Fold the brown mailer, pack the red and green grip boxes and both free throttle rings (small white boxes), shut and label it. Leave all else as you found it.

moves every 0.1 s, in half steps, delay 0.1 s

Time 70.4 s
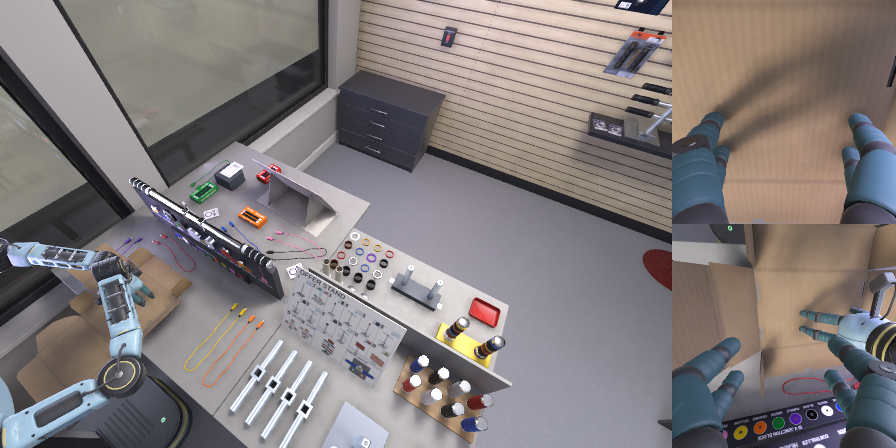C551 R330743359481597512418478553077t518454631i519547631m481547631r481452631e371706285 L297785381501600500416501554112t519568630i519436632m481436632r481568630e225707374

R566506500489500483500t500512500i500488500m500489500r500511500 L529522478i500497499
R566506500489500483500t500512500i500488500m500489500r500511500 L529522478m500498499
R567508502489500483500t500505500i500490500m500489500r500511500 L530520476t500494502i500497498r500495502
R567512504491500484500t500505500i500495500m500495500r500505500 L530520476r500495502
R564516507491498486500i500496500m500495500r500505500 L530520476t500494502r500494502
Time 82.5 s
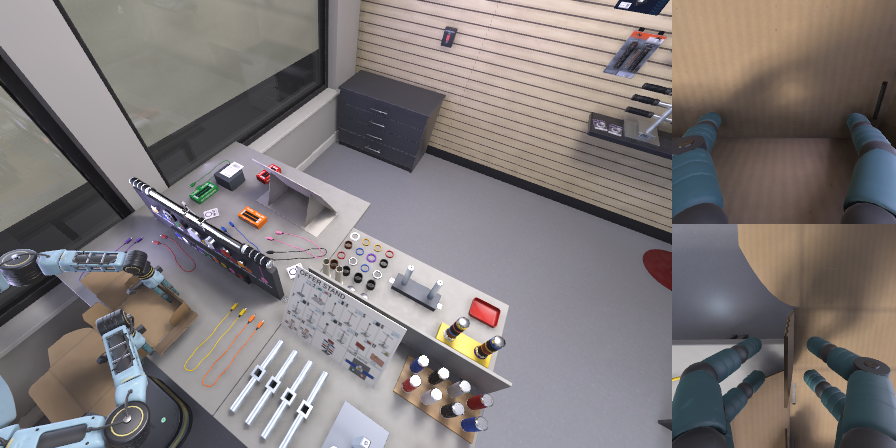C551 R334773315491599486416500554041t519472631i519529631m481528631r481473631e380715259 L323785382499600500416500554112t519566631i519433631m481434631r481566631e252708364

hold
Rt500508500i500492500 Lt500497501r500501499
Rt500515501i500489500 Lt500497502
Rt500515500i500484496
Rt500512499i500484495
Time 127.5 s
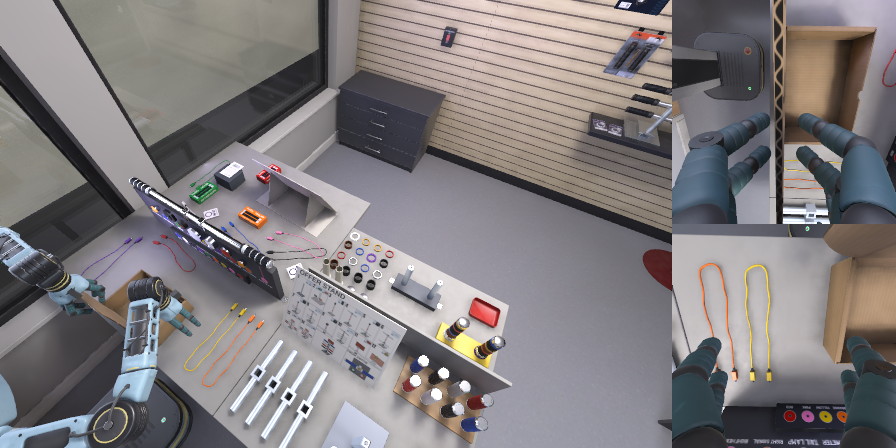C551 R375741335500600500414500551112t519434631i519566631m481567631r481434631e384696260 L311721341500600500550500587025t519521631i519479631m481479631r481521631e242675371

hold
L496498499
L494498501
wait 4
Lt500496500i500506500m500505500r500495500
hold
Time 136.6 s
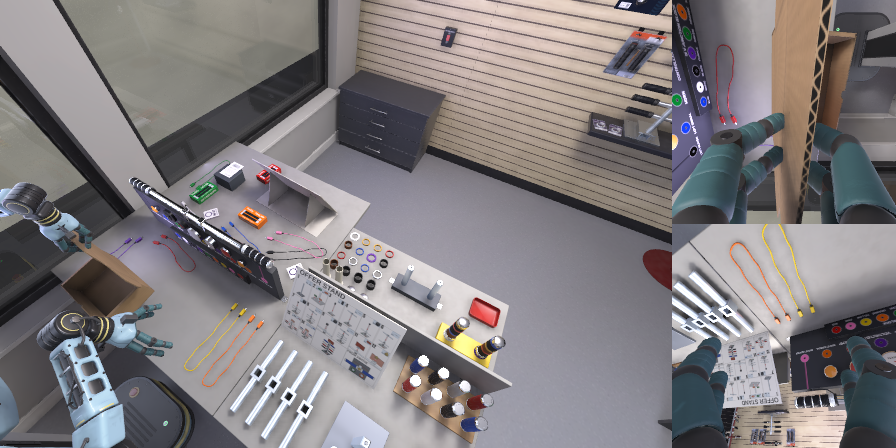C551 R378713316545585528446501584112t519434631i519566631m481567631r481434631e390688239 L297700381500600501446501416000t518508630i519495631m481494630r481507631e222661368

B495474500
B495472499
B495468499
B494465500
B493462500
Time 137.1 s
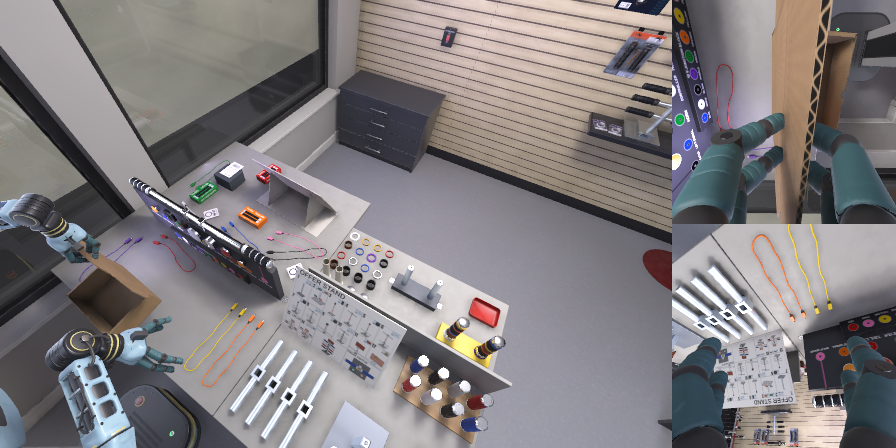C551 R389713305545585528446501584112t519434631i519566631m481567631r481434631e401688229 L308700371500600501446501416000t518508630i519495631m481494630r481507631e233661358

B493459500
B493456500
B492453500
B492451499
B491448499
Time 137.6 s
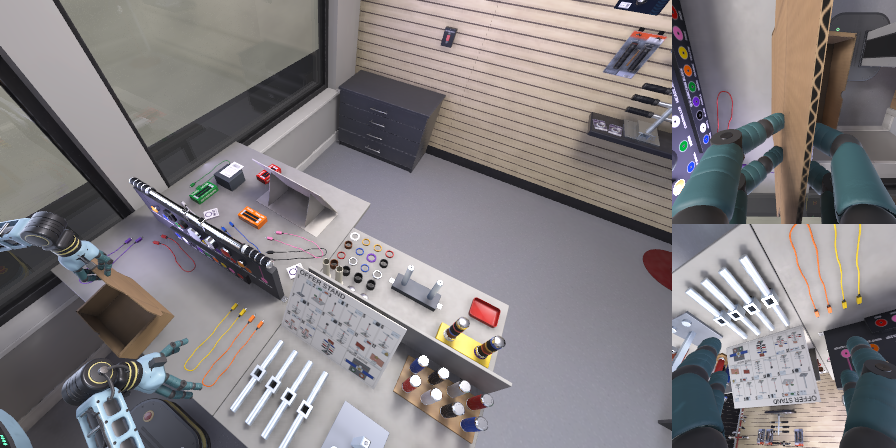C551 R407713289545585528446501584112t519434631i519566631m481567631r481434631e418688213 L326700355500600501446501416000t518508630i519495631m481494630r481507631e250661343

B491446499
B490444500
B490442500
B490439499
B490437499
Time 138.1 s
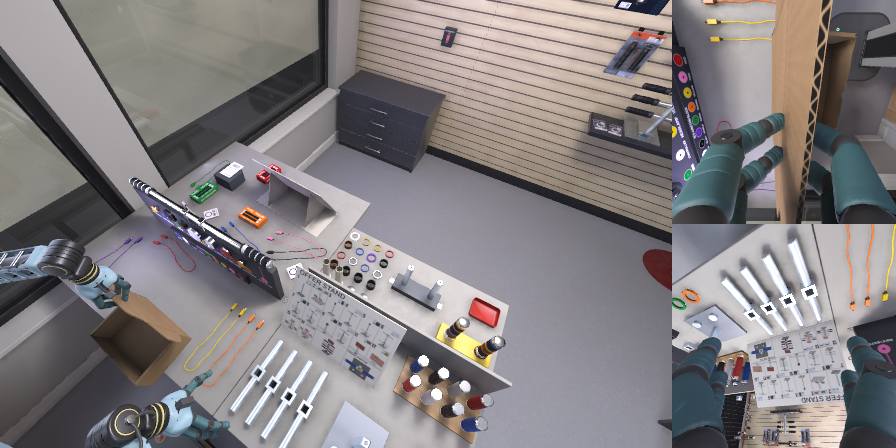C551 R429713269545585528446501584112t519434631i519566631m481567631r481434631e440688193 L349700334500600501446501416000t518508630i519495631m481494630r481507631e272661322

B489436500
B488434500
B488433499
B489432499
B489431499
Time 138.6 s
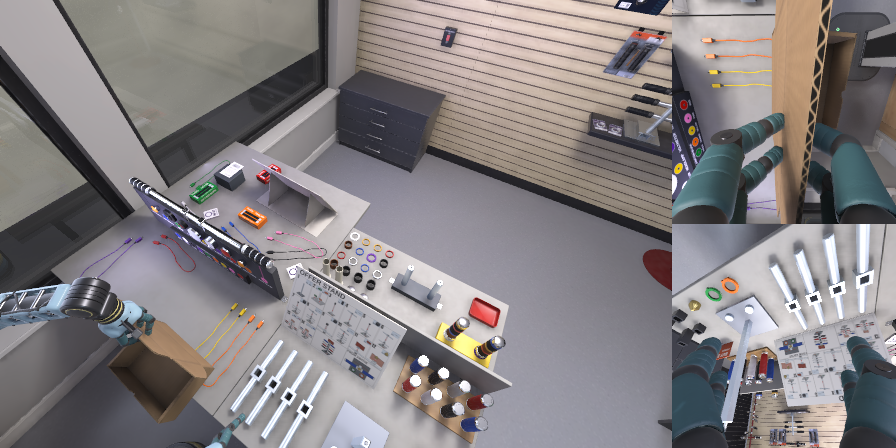C551 R456713244545585528447501585112t519434631i519566631m481567631r481434631e466688168 L376700310500600501445501416000t518508630i519495631m481494630r481507631e299661299

Li500521489m500523486 B488430500
B488429500
B488428499
B487428499
B487428499
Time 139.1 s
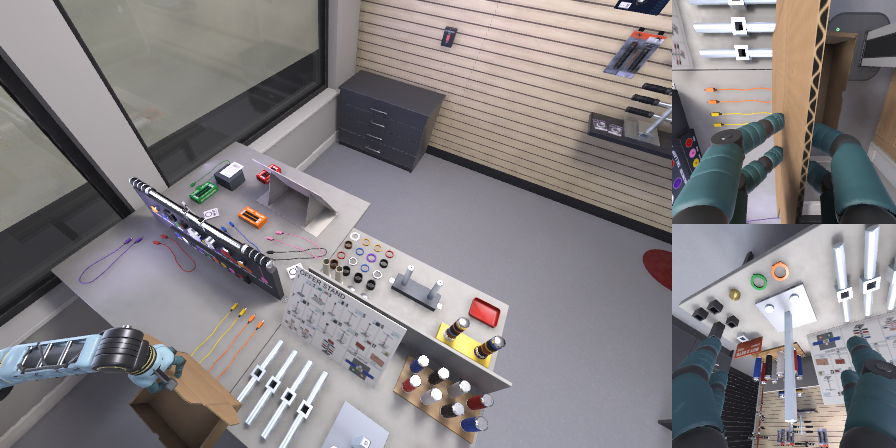C551 R485713218545585528447501585112t519434631i519566631m481567631r481434631e495688142 L405700284500600501445501416000t518508630i519495631m481494630r481507631e328661273

B488428500
B488428500
B488428499
B488429499
B488429499
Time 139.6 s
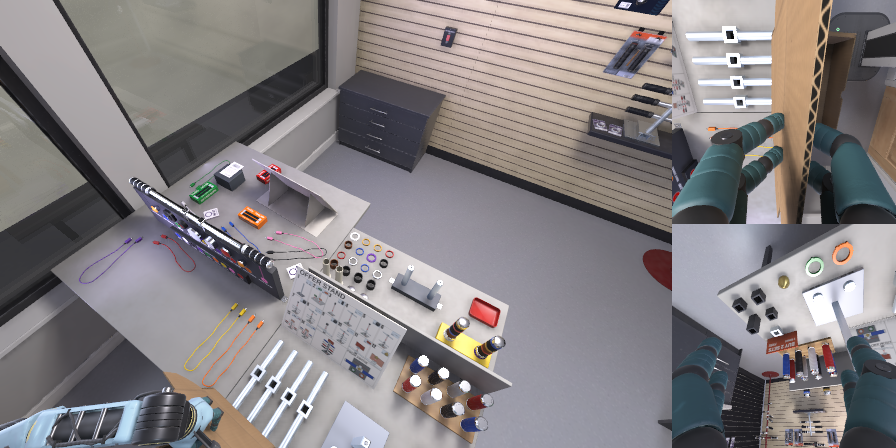C551 R514713190545585528447501585112t519434631i519566631m481567631r481434631e524688115 L434700257500600501445501417000t518508630i519495631m481494630r481507631e357661246

B488430500
B488431500
B489433499
B489434499
B489435500
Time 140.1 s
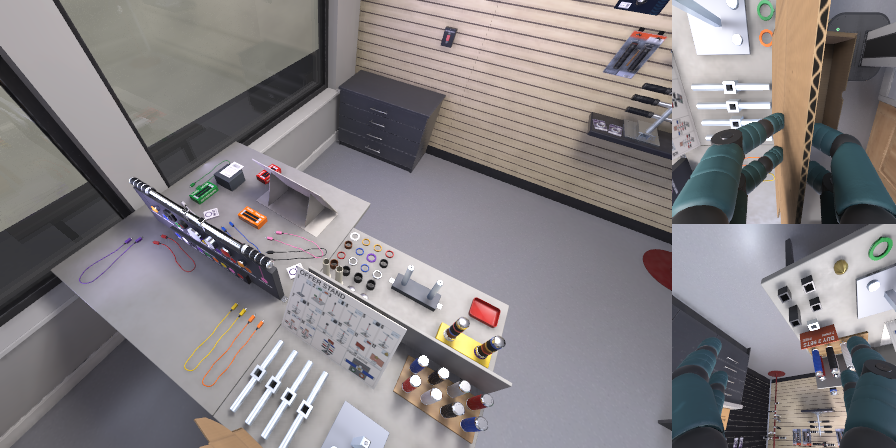C551 R542713164545585528447501585112t519434631i519566631m481567631r481434631e552688089 L462700231500600501445501417000t518508630i519495631m481494630r481507631e385661220

B489436500
B489438499
B490441499
B490443500
B491445500
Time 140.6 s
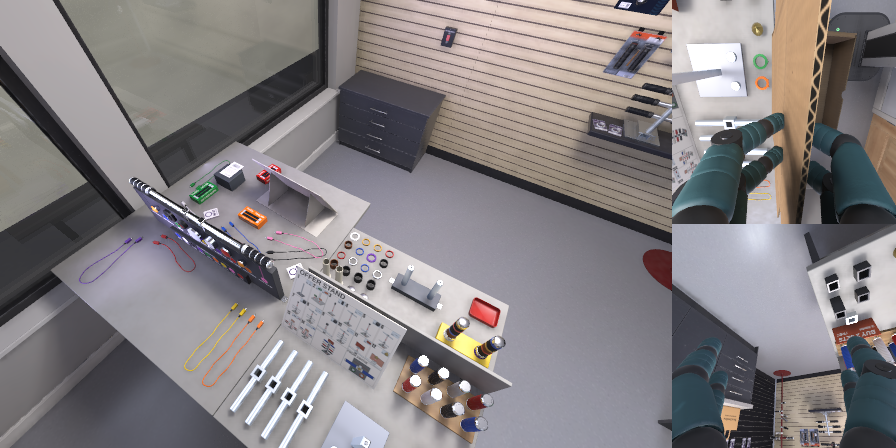C551 R567713141545585528447500585112t519434631i519566631m481567631r481434631e577688065 L487700207500600501445501417000t518508630i519495631m481494630r481507631e410661197

B491447499
B491449499
B492451500
B493454500
B493458500
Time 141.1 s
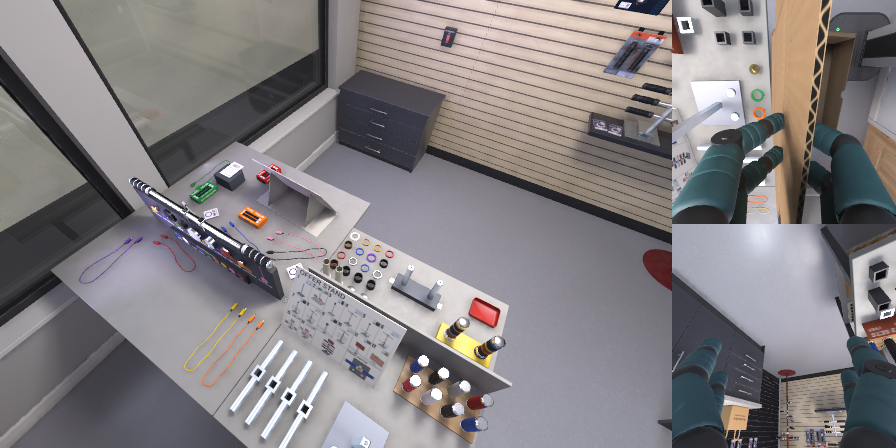C551 R588713122545585527447500585112t519434631i519566631m481567631r481434631e598688045 L508700188500600501445501417000t518508630i519495631m481494630r481507631e432661177

B493461499
B493463499
B494466500
B495470500
B496473500
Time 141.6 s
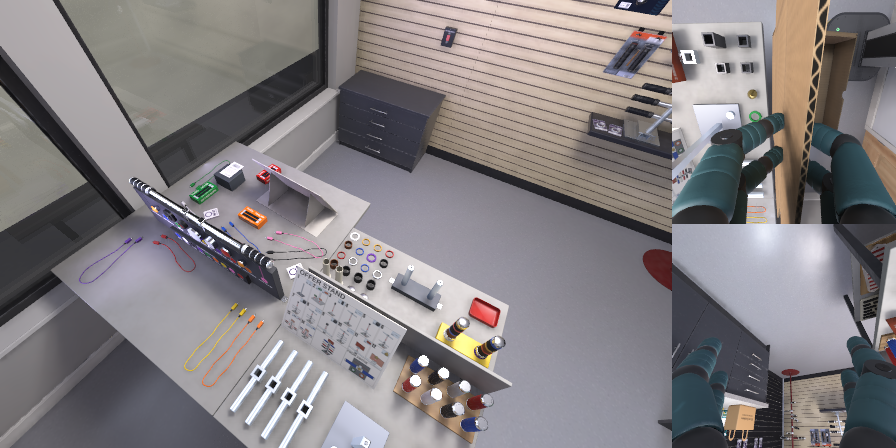C551 R603713107545585527447500585112t519434631i519566631m481567631r481434631e613688031 L523700174500600501444501417000t518508630i519495631m481494630r481507631e447661163

B496476500
B496479500
B497483500
B498487500
B498490500
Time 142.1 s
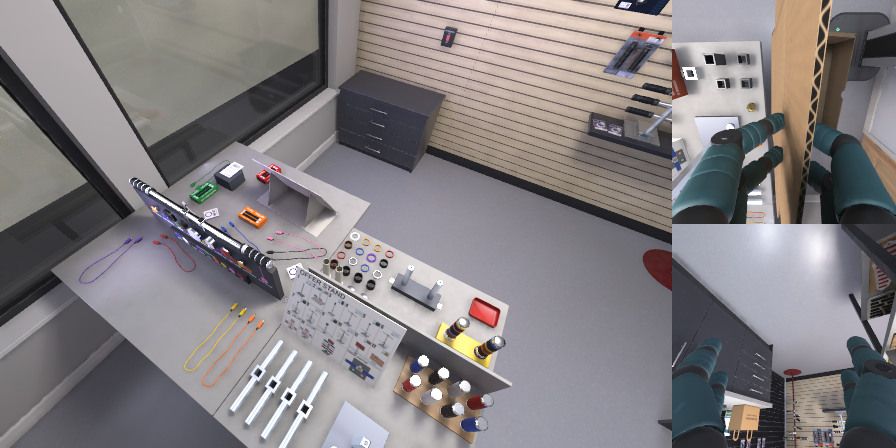C551 R611713099545585527448500585112t519434631i519566631m481567631r481434631e622688022 L531700166500600501444501417000t518508630i519495631m481494630r481507631e456661154

B499493500
hold
B500498501
B499495504
B499491509
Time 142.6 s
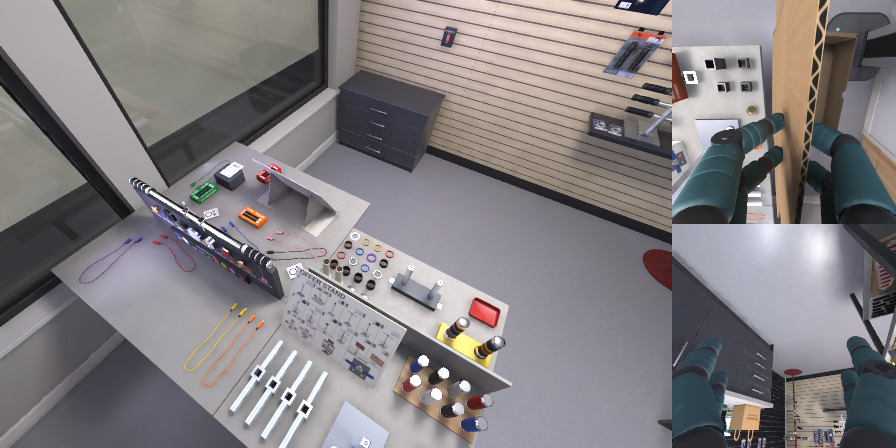C551 R613713098545585527447501585112t519434631i519566631m481567631r481434631e625688020 L533700165500600501445501417000t518508630i519495631m481494630r481507631e459661152

B499486513
B499481517
R503500497 L503498497 B498477521
B498473525
B498469529
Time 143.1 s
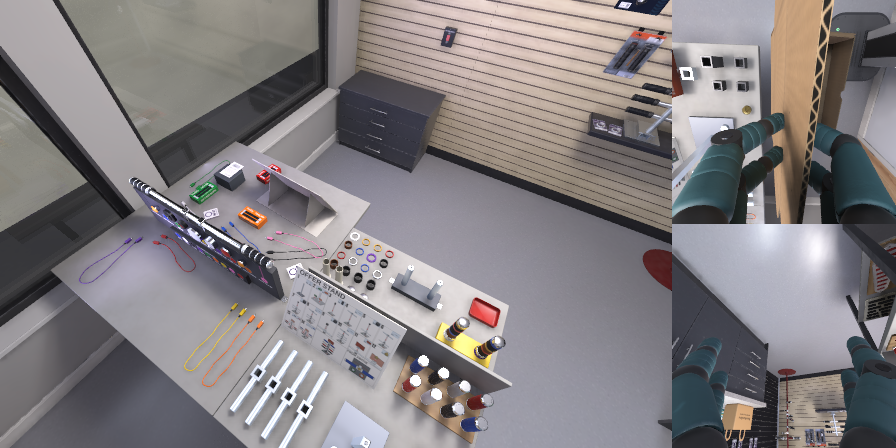C551 R617713099543585530442501582112t519434631i519566631m481567631r481434631e632688022 L533700161500600501450501414000t518508630i519495631m481494630r481507631e460661145

B498465533
B498461536
B498457539
B498454543
B498451546
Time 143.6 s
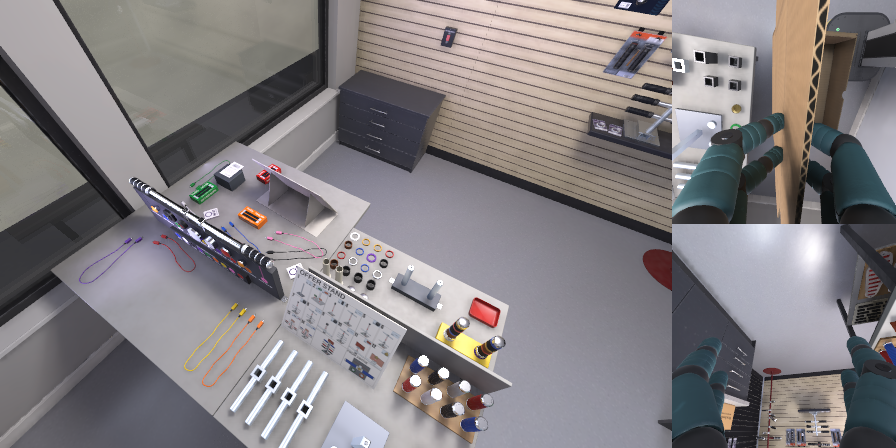C551 R625713103539585536432501573112t519434631i519566631m481567631r481434631e650688028 L534700153500600501462501408000t518508630i519495631m481494630r481507631e463661128

B497447549
B497444552
B498442554
B498439556
B498437558
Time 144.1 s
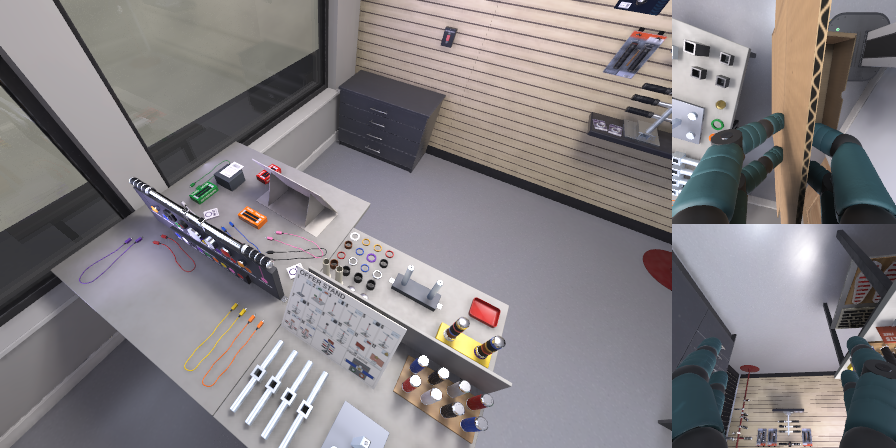C551 R636713110532585542419501559112t519434631i519566631m481567631r481434631e674688041 L536700141500600501480501402000t518508630i519495631m481494630r481507631e471661104

B498435561
B498433562
B497432563
B497431564
B498430565
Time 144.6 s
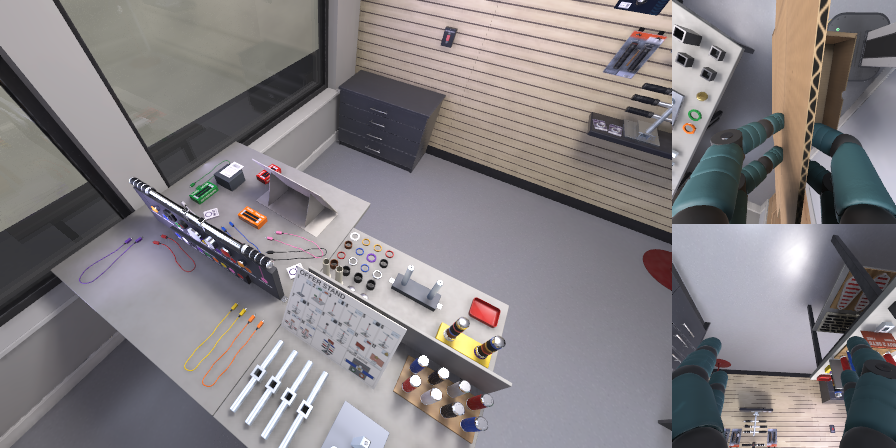C551 R647713121521585548408501539112t519434631i519566631m481567631r481434631e699688062 L543700129500600501503501400000t518508630i519495631m481494630r481507631e488661078

B498429566
B498429566
B498429566
B498429566
B498430565
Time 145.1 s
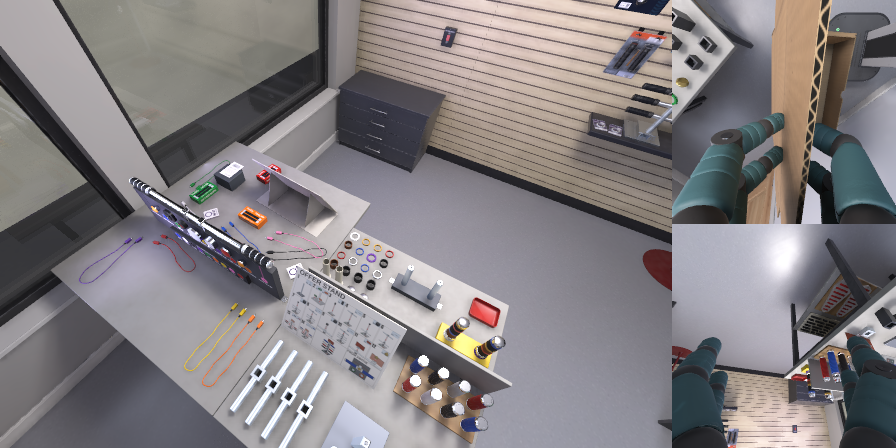C551 R655713135508585552401501515112t519434631i519566631m481567631r481434631e721688091 L553700117500600501528501404000t518508630i519495631m481494630r481507631e512661055

B498431564
B498432563
B498433562
B498435561
B498437559
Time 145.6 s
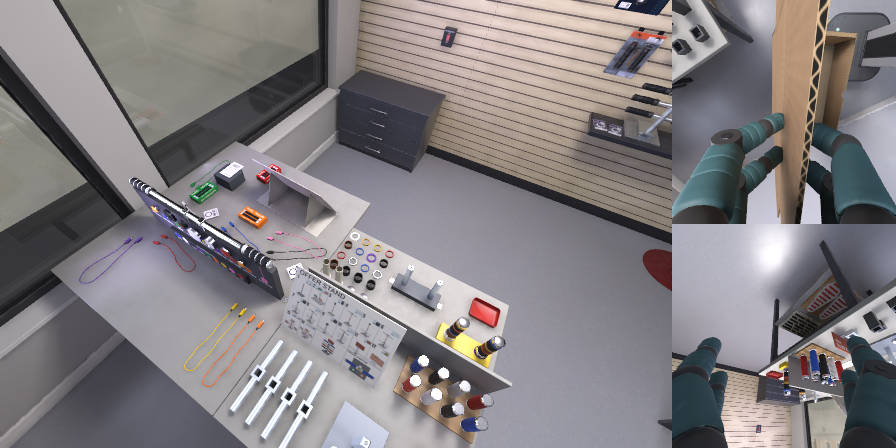C551 R660713151496585553400501491112t519434631i519566631m481567631r481434631e734688123 L564700109499600500550501413000t518508630i519495631m481494630r481507631e540661038

B498439556
B498441554
B497444552
B497448549
B498451546
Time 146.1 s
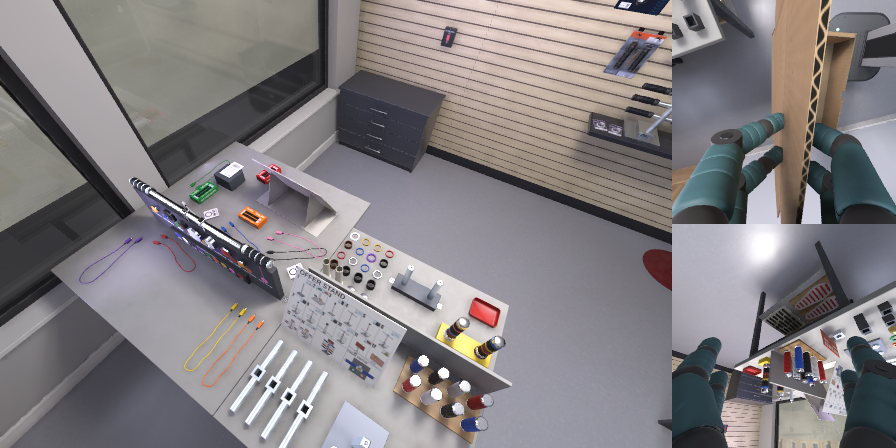C551 R661713165485585551404501471112t519434631i519566631m481567631r481434631e739688154 L576700104499600500566501425000t518508630i519495631m481494630r481507631e567661030

B498454543
B498457540
B498461536
B498465532
B498469529
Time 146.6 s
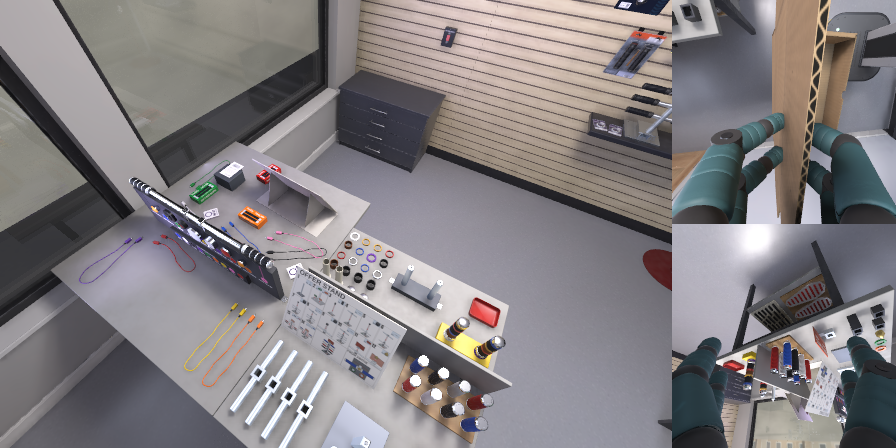C551 R660713175478585548410501457112t519434631i519566631m481567631r481434631e738688177 L585700103499600500577501436000t518508630i519495631m481494630r481507631e588661027

B498473525
B498477521
B498482517
B499486514
B499490509
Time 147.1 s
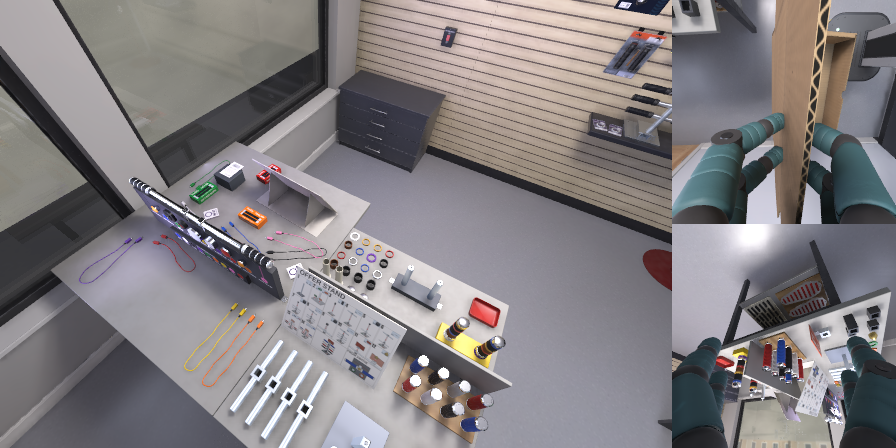C551 R659713180474585546414500449112t519434631i519566631m481567631r481434631e737688189 L590700102499600500582501443000t518508630i519495631m481494630r481507631e600661027

B500495505
B500498501
B500496500
B500492500
B500487500
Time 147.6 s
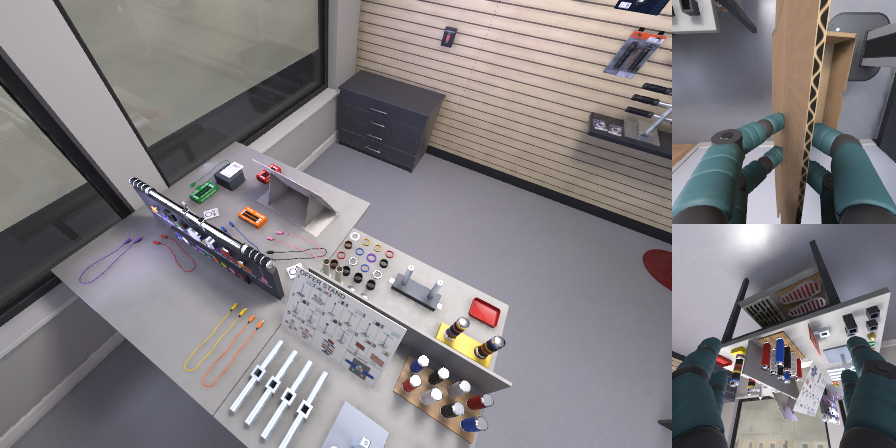C551 R658713181473585546414501448112t519434631i519566631m481567631r481434631e737688192 L591700102499600500583501444000t518508630i519495631m481494630r481507631e603661028

B500482500
B500477500
B500473500
B500470500
B500466500
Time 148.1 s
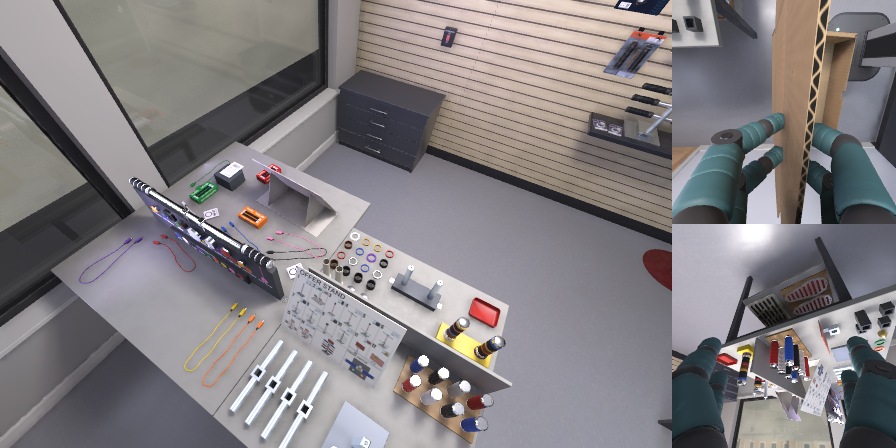C551 R665713191473585546414501448112t519434631i519566631m481567631r481434631e742688201 L597700112499600500583501444000t518508630i519495631m481494630r481507631e609661036

B500462500
B500458500
B500454500
B500450500
B500447500
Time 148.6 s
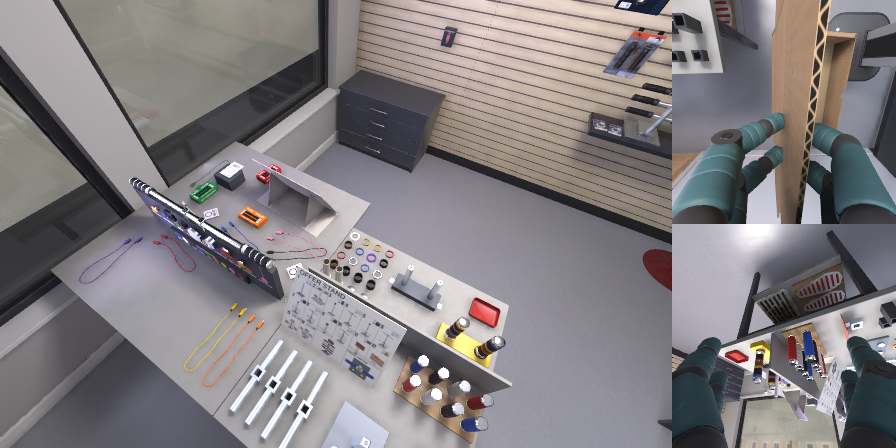C551 R677713209473585546414501448112t519434631i519566631m481567631r481434631e754688218 L610700130499600500583501444000t518508630i519495631m481494630r481507631e621661054

B500445499
B500442499
B500440500
B500437500
B500435500
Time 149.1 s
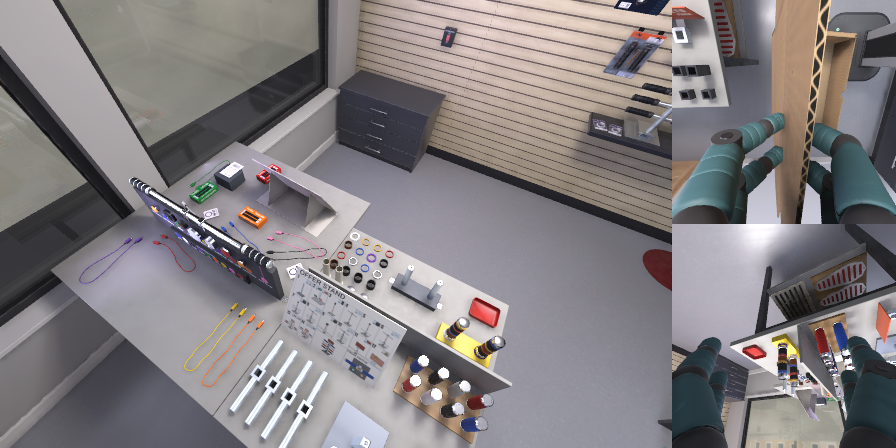C551 R695713235473585546414501448112t519434631i519566631m481567631r481434631e771688244 L627700156499600500583501444000t518508630i519495631m481494630r481507631e638661079

B500433500
B500432500
B500431500
B500431500
B500430500
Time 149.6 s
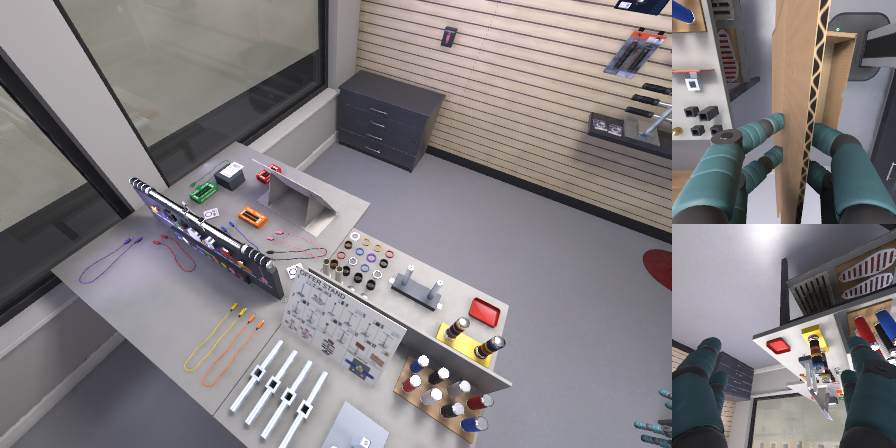C551 R716713266473585546414501448112t519434631i519566631m481567631r481434631e792688273 L648700186499600500583501444000t518508630i519495631m481494630r481507631e658661109

B500429500
B500429500
B500430500
B500430500
B500431500
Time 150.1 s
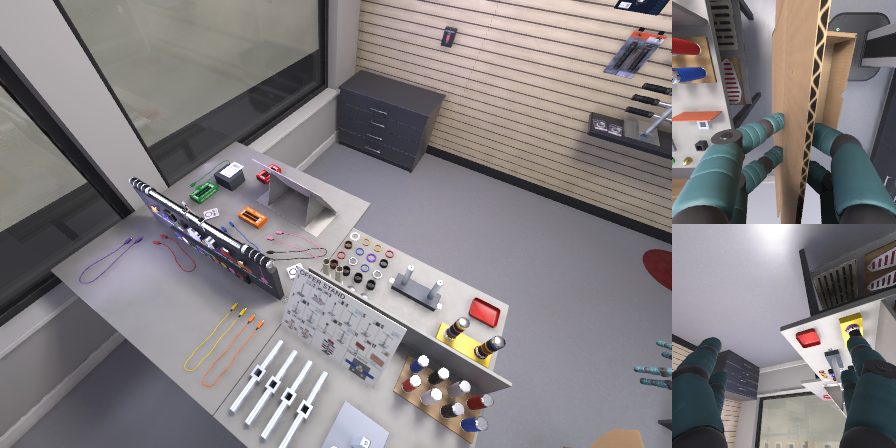C551 R737713297473585545414501448112t519434631i519566631m481567631r481434631e813688305 L669700218499600500583501444000t518508630i519495631m481494630r481507631e679661140

B500432499
B500434499
B500435500
B500437500
B500440500
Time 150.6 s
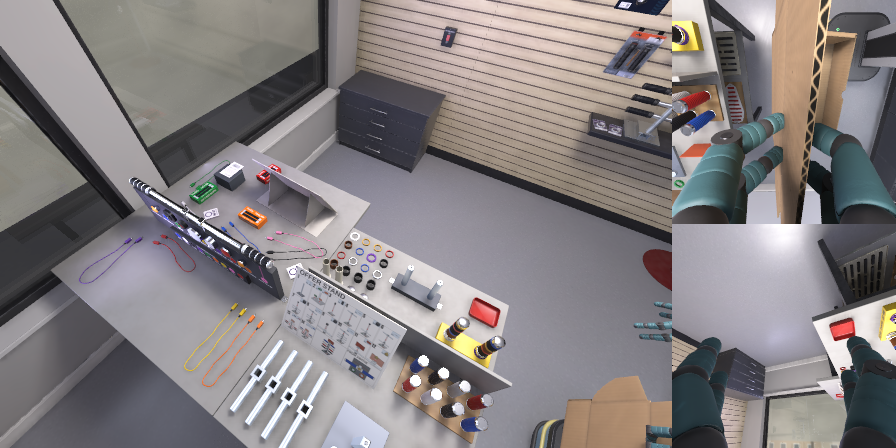C551 R757713327473585545414501449112t519434631i519566631m481567631r481434631e834688335 L690700248499600500582501443000t518508630i519495631m481494630r481507631e700661171

B500443500
B500445500
B500447500
B500451500
B500455500
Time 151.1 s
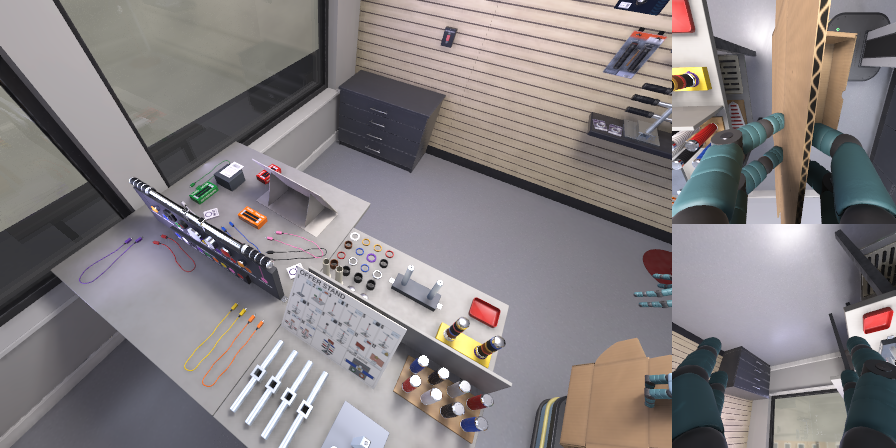C551 R774713352473585545414501449112t519434631i519566631m481567631r481434631e851688360 L707700273499600500582501443000t518508630i519495631m481494630r481507631e717661196

B500458500
B500462500
B500466500
B500470500
B500474500
